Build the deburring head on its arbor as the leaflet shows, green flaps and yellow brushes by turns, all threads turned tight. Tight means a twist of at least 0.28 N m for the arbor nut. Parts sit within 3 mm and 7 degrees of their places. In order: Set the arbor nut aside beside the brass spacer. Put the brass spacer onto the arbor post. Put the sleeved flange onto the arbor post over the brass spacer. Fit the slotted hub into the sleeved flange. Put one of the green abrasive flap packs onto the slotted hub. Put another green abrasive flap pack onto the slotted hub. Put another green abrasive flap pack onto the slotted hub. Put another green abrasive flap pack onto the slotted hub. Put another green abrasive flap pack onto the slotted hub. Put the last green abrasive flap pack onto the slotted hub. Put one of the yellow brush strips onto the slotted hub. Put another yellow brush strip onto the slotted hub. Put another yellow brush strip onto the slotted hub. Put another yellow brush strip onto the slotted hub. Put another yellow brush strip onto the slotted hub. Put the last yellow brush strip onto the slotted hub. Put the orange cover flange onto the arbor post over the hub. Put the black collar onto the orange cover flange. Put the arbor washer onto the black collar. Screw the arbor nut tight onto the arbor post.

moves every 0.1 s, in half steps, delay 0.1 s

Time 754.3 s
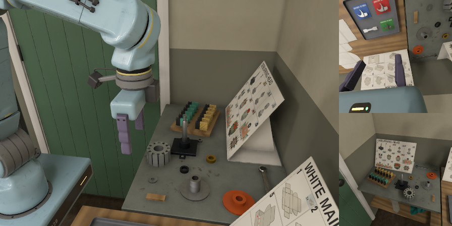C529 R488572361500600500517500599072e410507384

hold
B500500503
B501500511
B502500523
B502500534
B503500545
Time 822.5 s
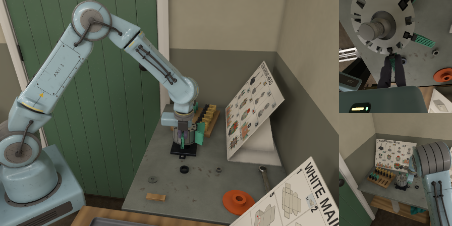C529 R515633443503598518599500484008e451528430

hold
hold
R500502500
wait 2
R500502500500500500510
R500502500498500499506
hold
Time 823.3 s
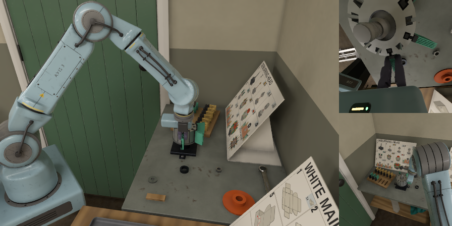C529 R515634443503598518599500484009e452529430

R499500502500500500500
R500498500
R503496500
R506492499
R503488500
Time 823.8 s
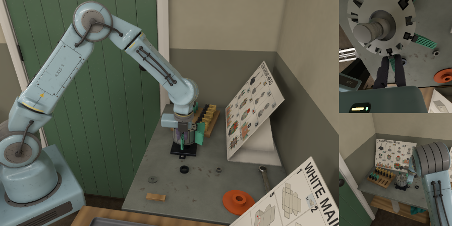C529 R515633443503598517599500484014e452529430

R504474501
R508458506500498500500
R523454515500490500500
R545468530497482500500
R566486546496474499500
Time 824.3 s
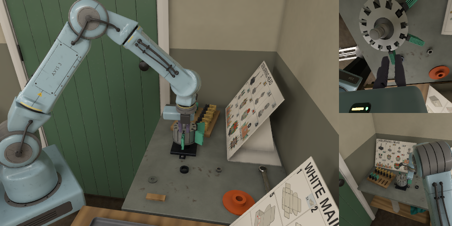C529 R518625445503598518599499487014e450527430

R575500560494466501500
R562506570494462501500
R538508582496458499500
R511508594495452496503
R493510601495450496503
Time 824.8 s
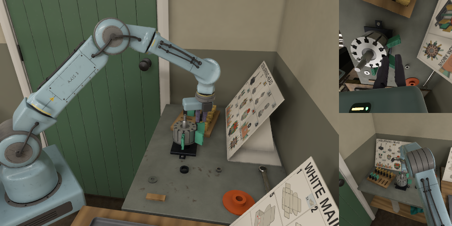C529 R534624462497599513598500519014e461541438

R484510606494448498500
R481510607494448498500
R481510607495448496500
R481510607496448495500
R480510608495448494500
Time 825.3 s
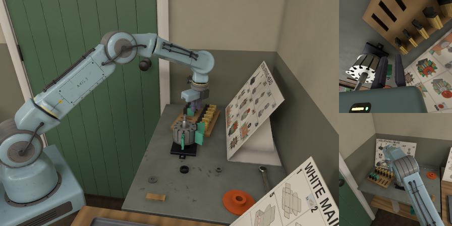C529 R530627489495600506578500562017e462552451

R481510607495450494500
R483516598496452495500
R487526583498460496500
R491536558500472497500
R494544534500484497500
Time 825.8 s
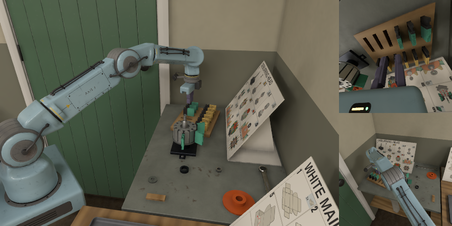C529 R526631516498600501543500590017e462570465

R499536514501494498500
R502522504
R501510498500500500500
hold
hold
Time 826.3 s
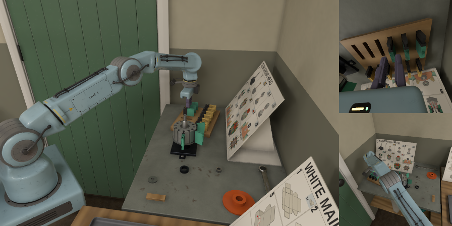C529 R525639520499600501536499593017e463576468

R500500500
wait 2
R500504500
R500510500
R500520497
R500526497
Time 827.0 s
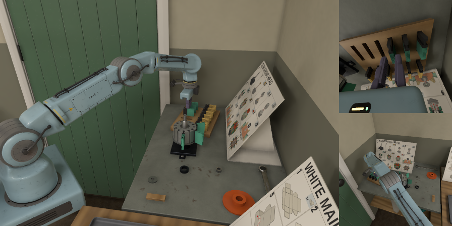C529 R525640520499600501536499593017e463576468

R500524497
R500518497
R500510497
R500506500
hold
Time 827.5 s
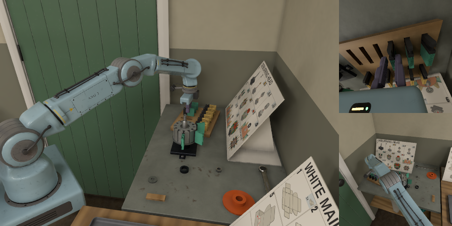C529 R525645520499600501536499593017e463577468

hold
hold
R500500500500500500483
hold
hold
hold
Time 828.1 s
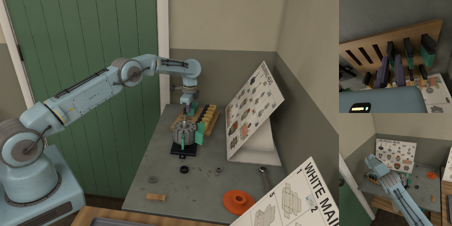C529 R525645520499600501536499593010e463577468

hold
R500500500
hold
hold
R500492500
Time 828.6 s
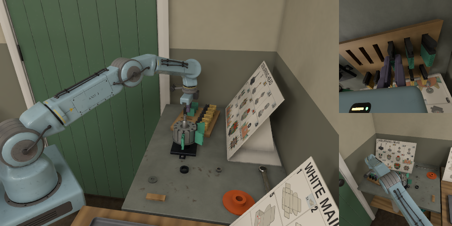C529 R525645520499600501536499593009e463577468

R500482497500498500500
R499466489500488500500
R497454475500474500500
R494448452500452500500
R490452431500432500500
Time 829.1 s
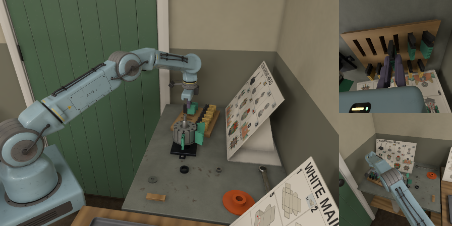C529 R524637516500600501523499597009e462571466

R488458420500420500500e498408430
R488460417500416500500
R488460417499414502500
R486460416497414500500
R487460415500412500500
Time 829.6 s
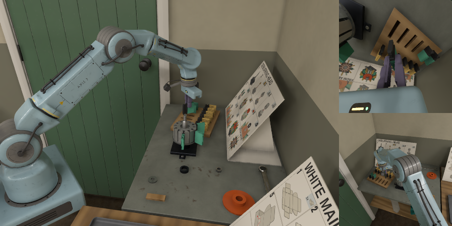C529 R521626495499600501449499586009e461548448

R488462417500414500500
R488468420500418500500
R489476429500426500500
R493492444500444500500
R496508466500464500500
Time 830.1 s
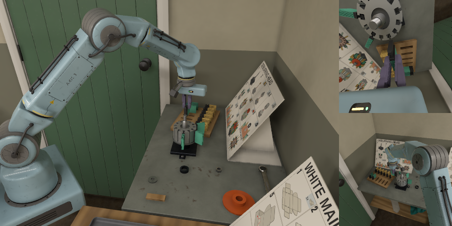C529 R518617474500600502404500528009e458534429

R497514485499482502500
R499510494
R500506500500500500500
hold
hold
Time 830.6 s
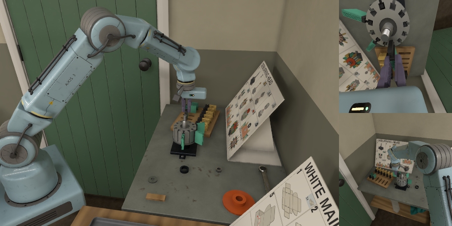C529 R517620471500600501401500517009e458533426

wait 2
R500500503
R502500507
R501502511
R501504511501500498500
R501506508
R500508503
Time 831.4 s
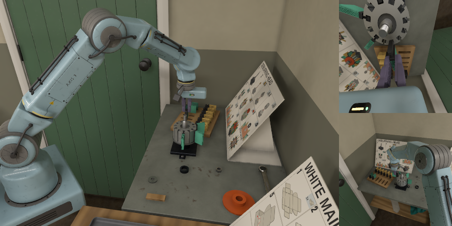C529 R517620473500600502401500517009e459534427

R500508500
R500506500
hold
hold
R500500500
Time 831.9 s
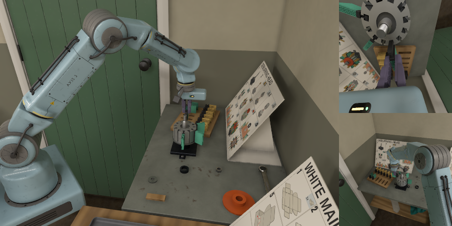C529 R517622473500600502401500517009e459534427

hold
hold
R500506500
R500516500
R500532500
R500542500
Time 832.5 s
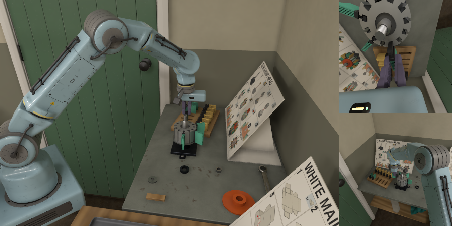C529 R517624473500600502401500517009e460535427

R500542500
R500534500
R500522500
R500510500
hold
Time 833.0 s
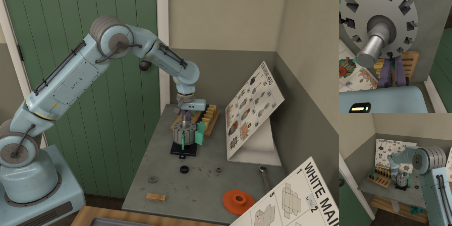C529 R517633473500600502401500517009e463538429

hold
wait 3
R500502500500500500510
R500502500500500500506
hold
hold
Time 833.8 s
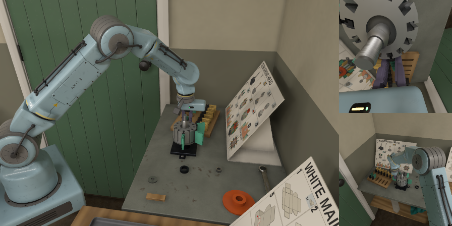C529 R517633473500600502401500517015e463538429

R497498500
R496496502
R496492502
R497488500
R499476502500502500500
R501460508500506500500
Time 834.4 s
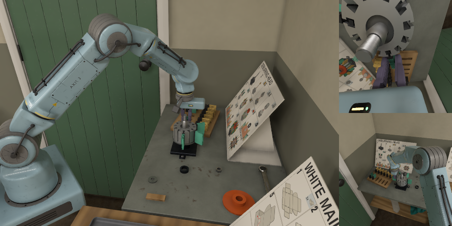C529 R517631473501600502401500517015e462537429

R505460526503522500500
R509476547507542498500
R513496568510558497500
R516508581511570496500
R517516586509576495500
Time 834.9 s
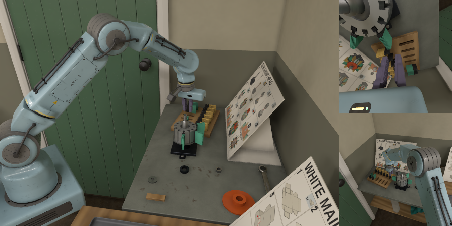C529 R519625485503600507413499550015e460537434

R517520589509578492500
R519520587507580490503
R520518586506578489500
R519518587504580488500
R517520586503580487500
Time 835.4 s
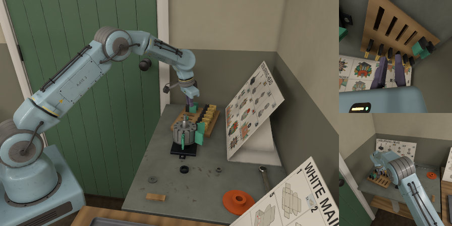C529 R524630508516599506469499595018e457549454

R516518578503572487500
R514516561500558490500
R512514550499550492500
R508518542499538494500
R505522529499526494500
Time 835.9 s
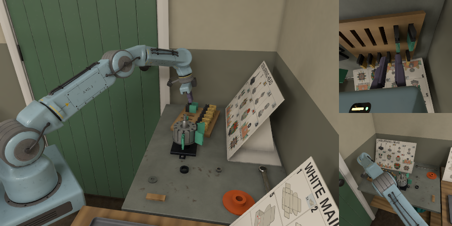C529 R528635526524597494527499596018e455571473

R503516515500516497500
R501510506
R503506500
hold
hold
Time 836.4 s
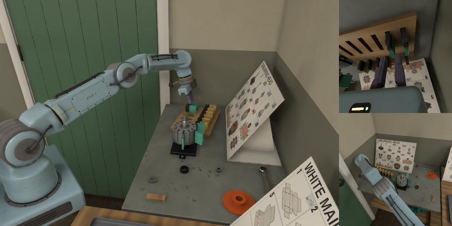C529 R529638528525596491536499593018e457583476

hold
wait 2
R498504499
R498510499
R500518497
R501526496
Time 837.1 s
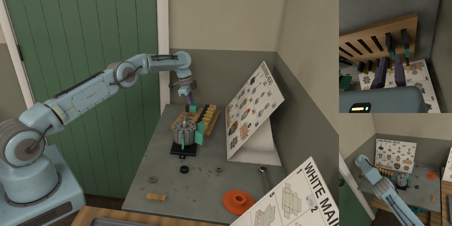C529 R528640528525596491536499593018e456583476

R500524497
R498518499
R498512499
R500506497
hold
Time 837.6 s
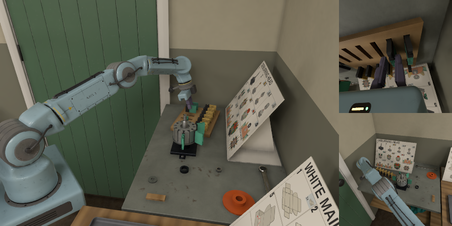C529 R528645527525596491536499593018e456583477

hold
R500502500500500500482
hold
hold
R500500500
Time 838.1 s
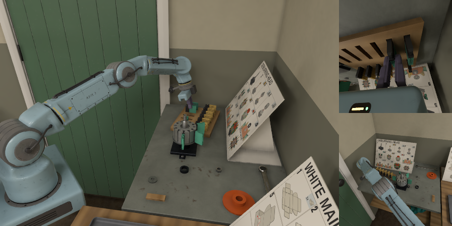C529 R528645527525596491536499593010e456583477

hold
hold
hold
hold
R498500499500498500500
R492500497500496500500
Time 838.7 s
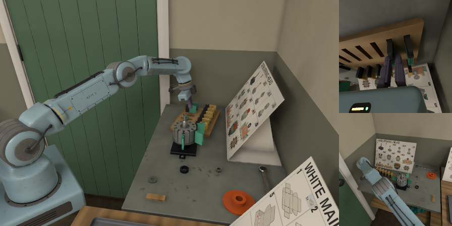C529 R528645527525596491536499593009e456583477

R484500495500490500500
R476500492500484500500
R469500488500478500500
R465500486500476500500
R464500488499476502500
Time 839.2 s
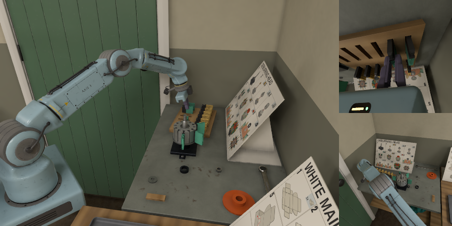C529 R523645526527596496523498597009e452571476

R466500489499476502500
R469500488500478500500
R471500488500482500500e495464484
R480500493499488502500
R491500495500492500500
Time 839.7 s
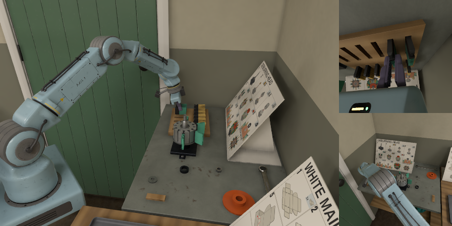C529 R514645523527596500504498600009e447559472

hold
R498500499500498500500
R500500500
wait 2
R500492500
R500482500500500500500
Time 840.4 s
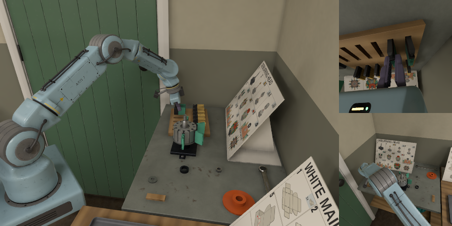C529 R513645522527596501502498600009e447557471

R499464492500508500500
R499452479500522500500
R496454456500544500500
R493462440500566500500
R490468427499580502500
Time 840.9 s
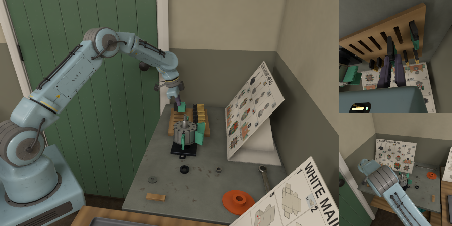C529 R513635516526596495525498597009e444551469

R488472420499586502500
R489476416500590500500
R488476417500590500500
R488476417499592502500
R487476419499592502500
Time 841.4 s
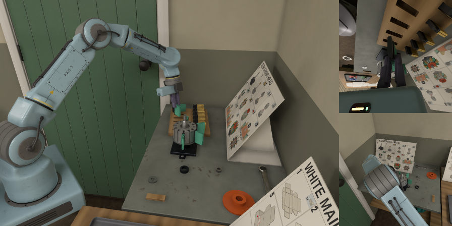C529 R510627494514596477587499549009e438545468

R488478420499590502500
R488476420500590500500
R488476420500590500500
R487474422500590500500
R487476425500588500500
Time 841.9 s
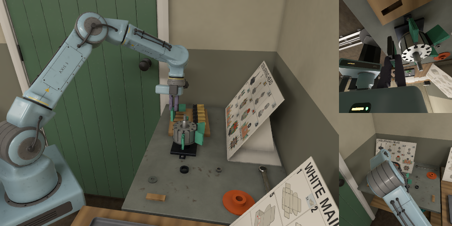C529 R506621473491596475594500466009e438540464

R489476426500586500500
R489482429500584503500
R490490437500576503500
R493504454500554500500
R496516472498532499500
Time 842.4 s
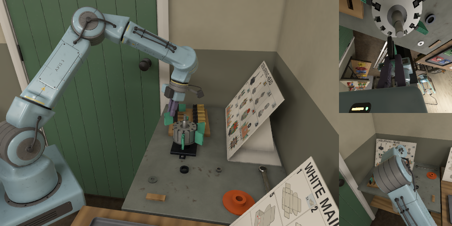C529 R503616454475596488545501411009e439536458

R500518487500516500500
R500514497
hold
R500502500
hold
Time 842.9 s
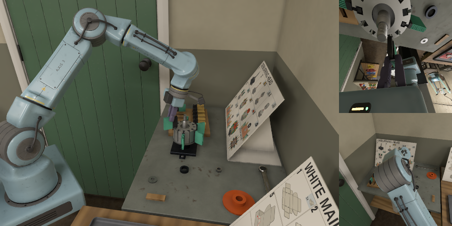C529 R503620452474596491535500406009e441537458

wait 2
R499502502
R499504502
R500506500
R500508500
R500508500
